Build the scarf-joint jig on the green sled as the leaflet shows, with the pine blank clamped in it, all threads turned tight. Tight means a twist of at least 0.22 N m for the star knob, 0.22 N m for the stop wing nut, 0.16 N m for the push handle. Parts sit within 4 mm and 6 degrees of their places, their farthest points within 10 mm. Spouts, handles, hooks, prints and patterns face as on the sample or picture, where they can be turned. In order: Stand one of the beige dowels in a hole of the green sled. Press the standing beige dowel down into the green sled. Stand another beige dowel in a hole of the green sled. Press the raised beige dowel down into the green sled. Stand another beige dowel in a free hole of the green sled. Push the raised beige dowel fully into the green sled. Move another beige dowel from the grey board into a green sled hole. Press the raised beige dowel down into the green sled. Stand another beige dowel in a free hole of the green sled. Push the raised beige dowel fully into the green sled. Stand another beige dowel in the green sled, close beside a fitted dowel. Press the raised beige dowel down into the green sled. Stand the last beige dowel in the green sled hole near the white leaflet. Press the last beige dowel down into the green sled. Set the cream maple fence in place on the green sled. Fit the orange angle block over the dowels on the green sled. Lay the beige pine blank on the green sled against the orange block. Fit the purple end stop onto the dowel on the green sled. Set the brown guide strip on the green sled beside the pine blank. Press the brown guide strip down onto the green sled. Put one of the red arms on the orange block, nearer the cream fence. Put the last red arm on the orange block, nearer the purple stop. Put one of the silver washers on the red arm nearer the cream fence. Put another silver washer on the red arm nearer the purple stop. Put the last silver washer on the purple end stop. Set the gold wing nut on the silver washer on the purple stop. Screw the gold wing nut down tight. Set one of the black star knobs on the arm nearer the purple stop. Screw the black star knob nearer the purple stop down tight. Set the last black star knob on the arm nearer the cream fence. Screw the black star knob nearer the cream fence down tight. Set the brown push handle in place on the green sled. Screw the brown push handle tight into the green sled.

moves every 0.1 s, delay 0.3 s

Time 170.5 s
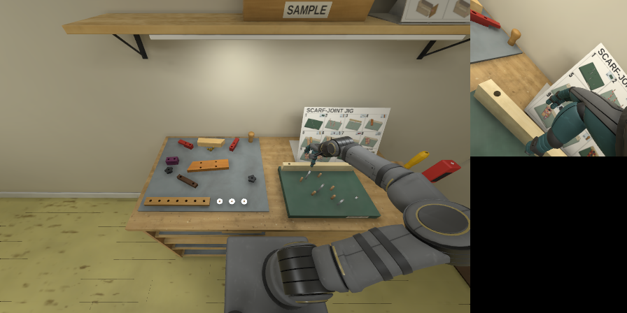C551 R592648369501600502502498600071t513497604i520581606m506581606e594579266 E500549

B501511500
B501511500
B501511500
B501510500
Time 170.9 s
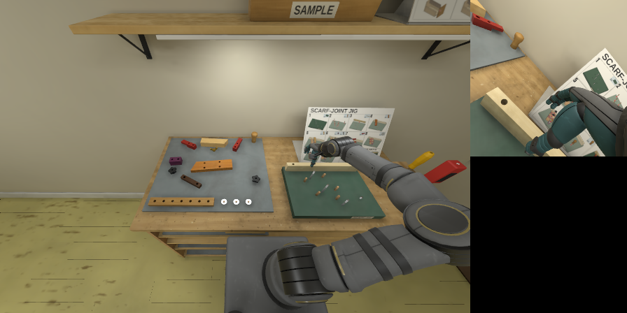C551 R592648369501600502502498600071t513497604i520581606m506581606e595579266 E500549

B501509500
B501508500
B501508500
B501507500
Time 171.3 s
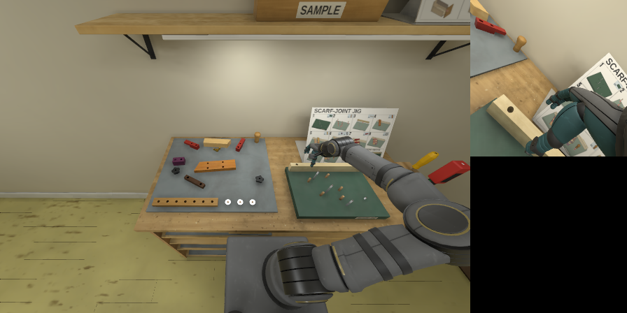C551 R592648369501600502502498600071t513497604i520581606m506581606e595579266 E500549

B500507500
B500506500
B500505500
B501503500
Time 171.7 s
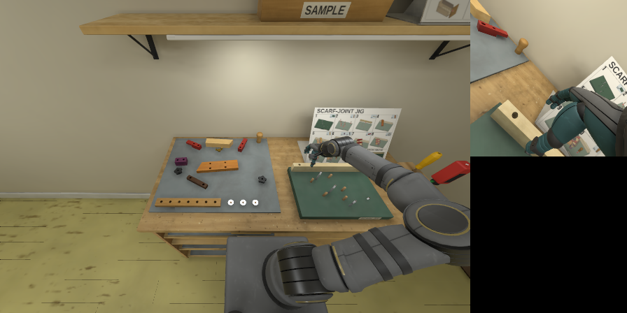C551 R592648369501600502502498600071t513497604i520581606m506581606e595579266 E500549

B501502500
hold
hold
hold
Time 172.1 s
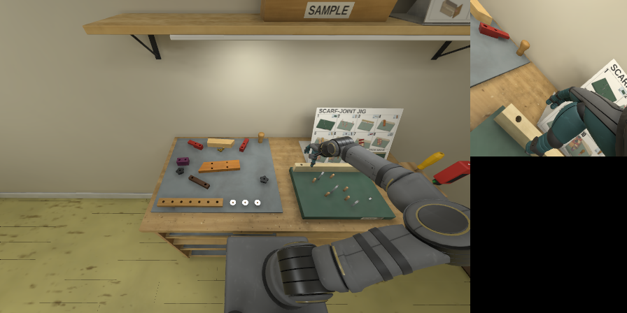C551 R592648369501600502502498600071t513497604i520581606m506581606e595579266 E500549

hold
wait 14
R498492501
R494484501
R478479504500499500500
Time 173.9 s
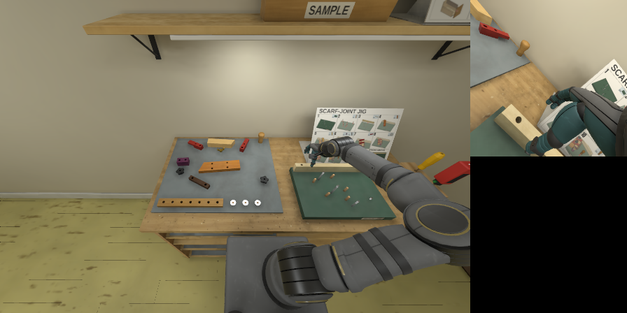C551 R592648369501600502502498600071t513497604i520581606m506581606e594579266 E500549

R461479506
R445485509499497500500
R436491510499496500500e479483517
R433496511499495501500e480486520
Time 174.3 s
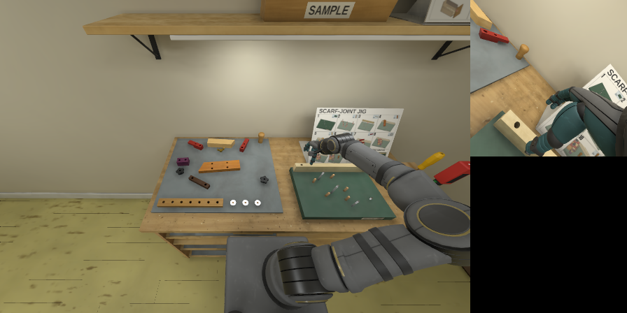C551 R589643369501600502502498600071t513497604i520581606m506581606e593578266 E500549

R432498510499495501500e479488522
R432499511499495501500e477488524
R433500510499495501500e476490525
R437500510e477493525
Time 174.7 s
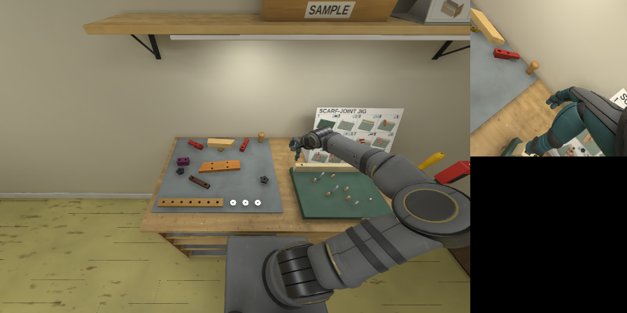C551 R570640372501600501498499600071t513497604i520581606m506581606e587572271 E500549

R443500509500497500500
R455499507500498500500
R468499505500498500500
hold
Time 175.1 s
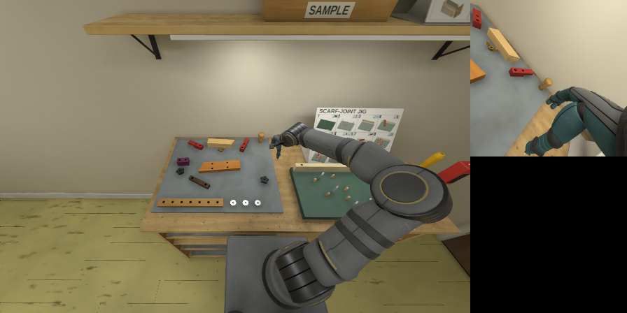C551 R549640375500600500493500600071t513497604i520581606m506581606e580568279 E500549

R493500501
hold
hold
hold
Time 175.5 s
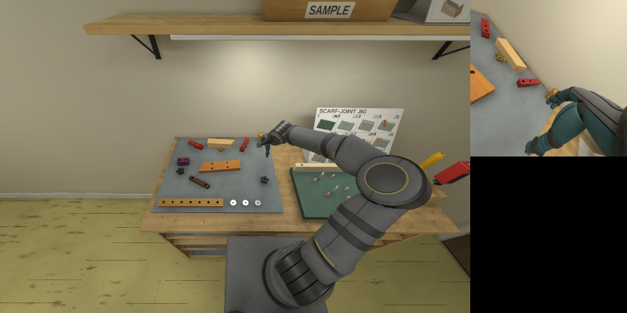C551 R539640377500600500491500600071t513497604i520581606m506581606e575567284 E500549

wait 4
R501500500 B500503500
B499513500
B499527500
B498542500
B497553500
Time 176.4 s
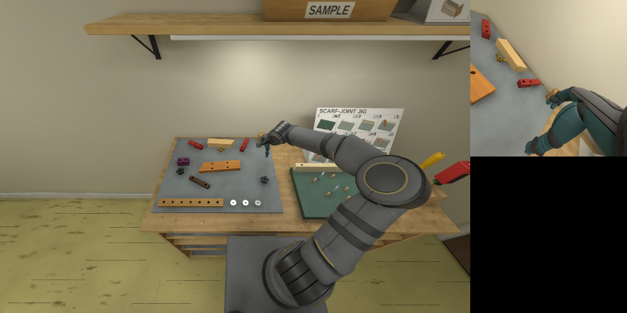C551 R538640377500600500491500600071t513497604i520581606m506581606e574567284 E500549

B496561499
B497565499
B497566499
B497562500
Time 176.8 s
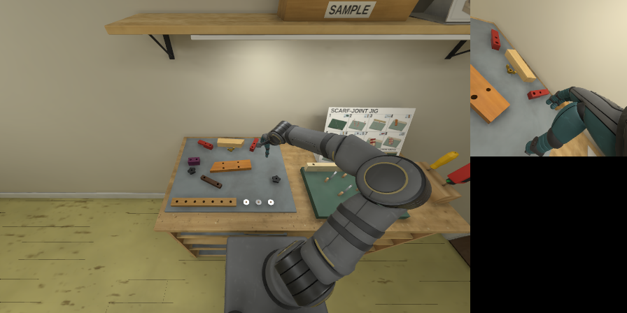C551 R538640377500600500491500600071t513497604i520581606m506581606e577567284 E500549

B497555500
B498544500
B498531500
B499516500
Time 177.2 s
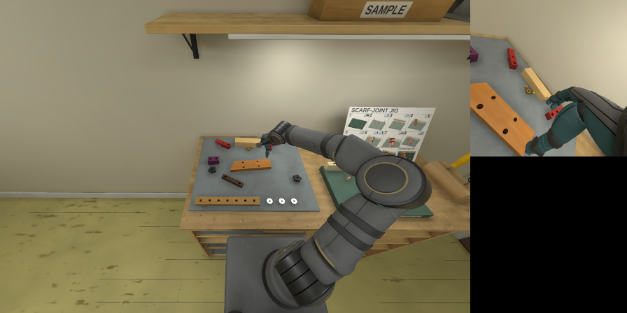C551 R539640377500600500491500600071t513497604i520581606m506581606e578567284 E500549

hold
hold
hold
hold
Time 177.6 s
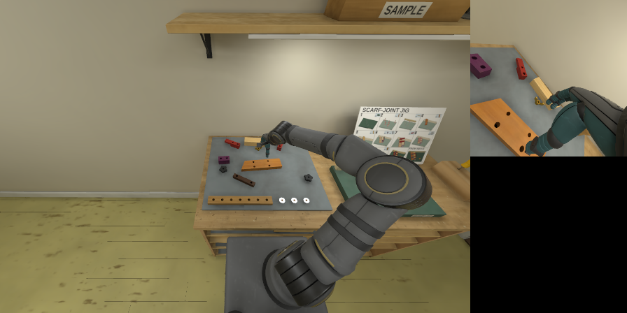C551 R539640377500600500491500600071t513497604i520581606m506581606e576567284 E500549

hold
hold
R499506500
R498515500
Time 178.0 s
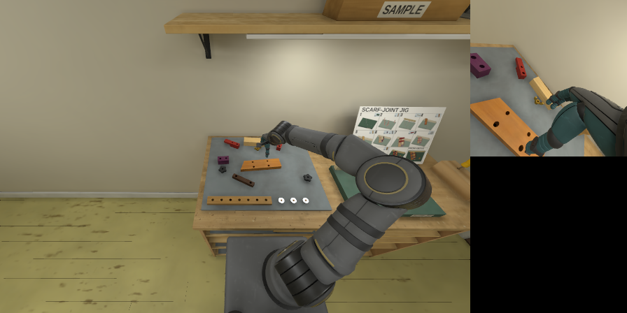C551 R539640377500600500491500600071t513497604i520581606m506581606e575567284 E500549

R497530500
R497542500
R499548500e495509519
R500546500
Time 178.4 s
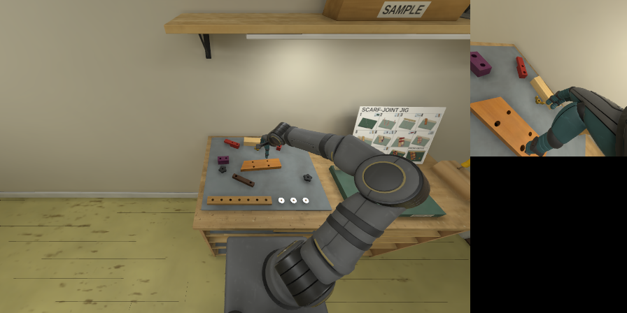C551 R538643377500600500491500600071t513497604i520581606m506581606e574567284 E500549

R500536500
R500524500
R500513500
R500506500
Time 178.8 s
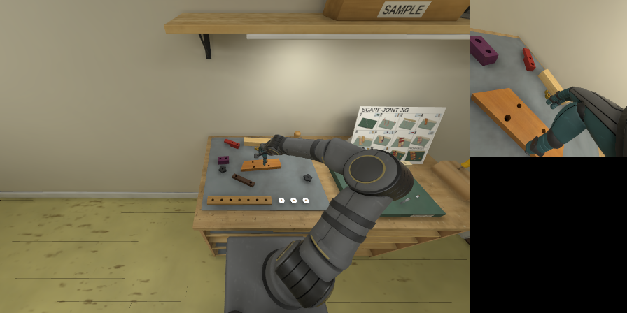C551 R538657377500600499491501600071t513498604i520581606m506581606e572570290 E500549

hold
R501501500
hold
hold
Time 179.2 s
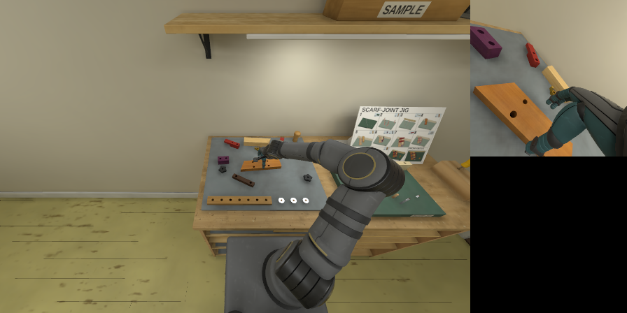C551 R538662377500600500491500600071t513497604i520581606m506581606e572571292 E500549

R500500500
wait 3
R500509499t500504500i500497500m500497500
R500517499t500506501i500499500m500498500
R500521499t500502500
R501518500t500503500m500499500
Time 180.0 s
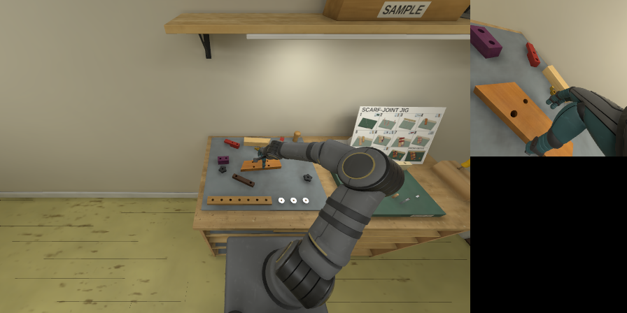C551 R538662377500600500491500600071t513498604i520581606m506581606e571571293 E500549

R501512500t500509500i500496500m500495499
Rt500499500i500500499m499500500
R500503500t500507500i500497500m500496500
R500501500t500495499i500500499m500501500
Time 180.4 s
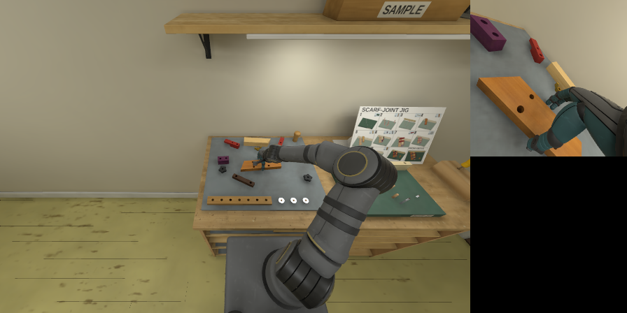C551 R538668376500600499491501600064t513502605i520579606m506578606e571573295 E500549

Rt500497500i500499500
Rt500495500
Rt500498500
hold
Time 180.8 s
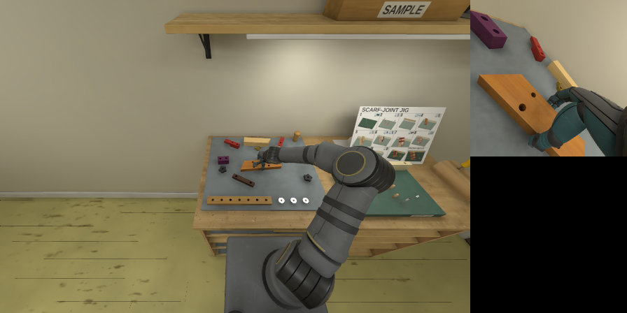C551 R538669376500600500491500600059t513505605i520577605m505576605e571574296 E500549

Rt500504500i500495500m500495500
hold
Rt500504500i500495500m500495500
Rt500504500i500495500m500495500
Rt500504500i500495500m500495500
Rt500502500i500499500m500499500
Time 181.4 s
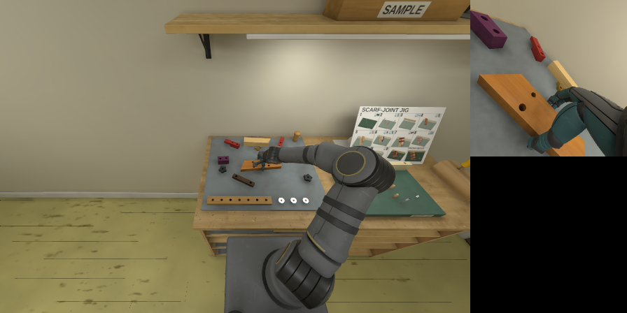C551 R538669376500600500491500600057t513504605i520573605m505574605e571574296 E500549

Rt500510500i500496500m500497500
Rt501518499i499493500m500493499
R500495500t501520498i499491499m500491498
R500486500t501520497i499489499m500490498
R500470500
R501452500e502483477
R505438499t501520498e507482470
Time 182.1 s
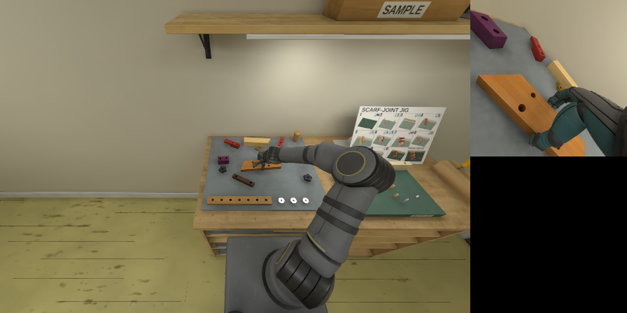C551 R538669376500600499491501600051t513507605i520571605m506571605e571574296 E500549

R512432497e512484466
R525438493500503500500e513486463
R540450489500507500500e513488462
R554466485500512500500e510489462
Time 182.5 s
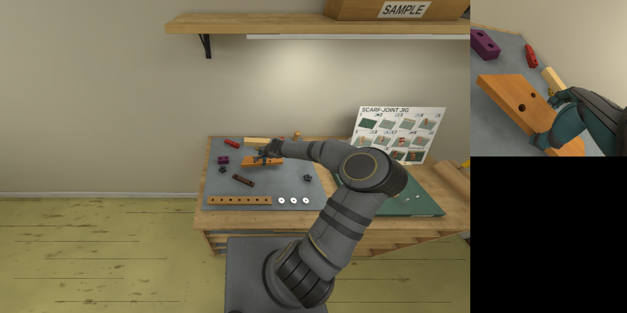C551 R538657376500600500491500600051t513507604i520570605m506571605e571569290 E500549

R563480483500517500500e505489465
R568491481500521500500e501490469
R569497481500523500500
R570499480500524500500
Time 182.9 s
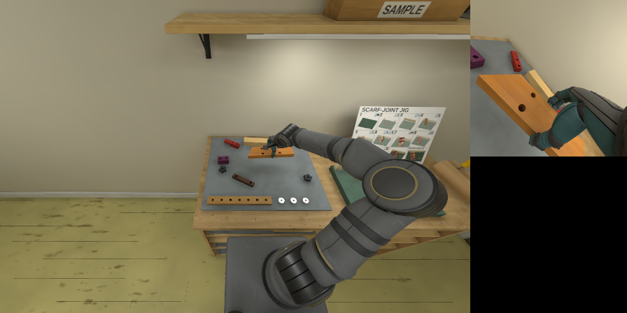C551 R548640374500600500497500600051t513507605i520570605m506571605e575565278 E500549

R570500480500524500500
R570500480499524500500
R570499481500523500500e501498489
R571499481500523499500e503501491
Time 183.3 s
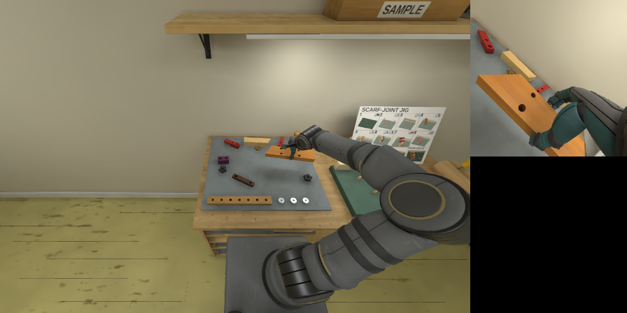C551 R570638368500600500520500598051t513507605i520570605m506571605e575562269 E500549

R571499481500523499500e505502494
R571499480500524499500e507504497
R570499480500524500500
R570499480500524500500
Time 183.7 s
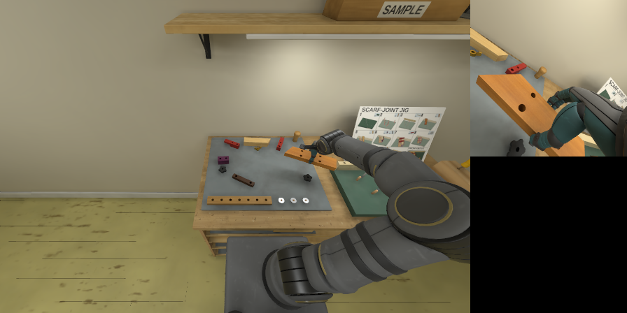C551 R592638361500600500544500590051t513507605i520570605m506571605e575561265 E500549

R570499481499523500500
R570499481499523499500
R570499481499523499500e518514506
R570500481500523499500e520517506
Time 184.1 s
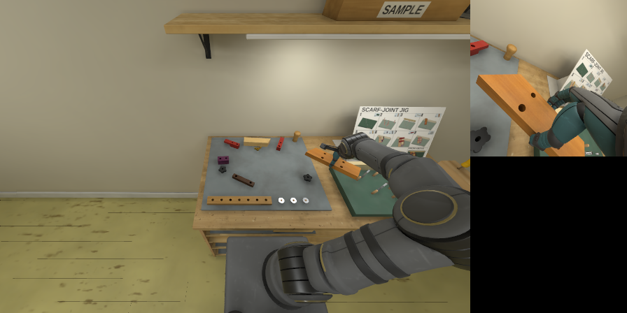C551 R614638355500600500566500575051t513507605i520570605m506571605e577562264 E500549

R570500481500521499500e523521506
R567503481500517499500
R562508483500512499500
R549513486
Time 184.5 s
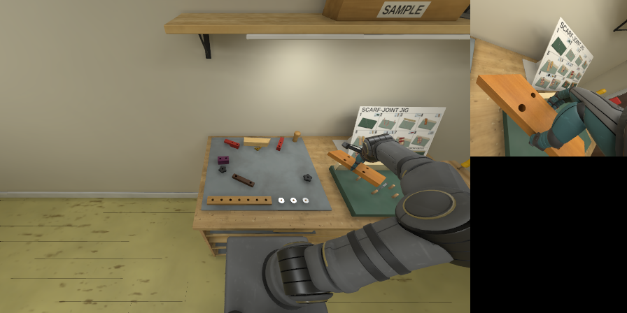C551 R636638349500600499583501556051t513507605i520570605m506571605e583567265 E500549

R532516491
R516515495500501500500
hold
hold
